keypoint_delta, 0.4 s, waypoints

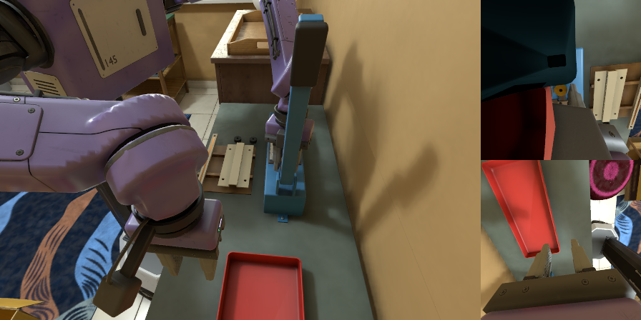R -80 339 159, 0 100 0, -99 0 13, 40. L 93 422 437, -1 100 -10, -92 3 40, 32. Base. Camera 524, -3 67 74, 100 4 0

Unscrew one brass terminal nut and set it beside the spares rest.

R500500500 L500500500537504529461497470 B500500500
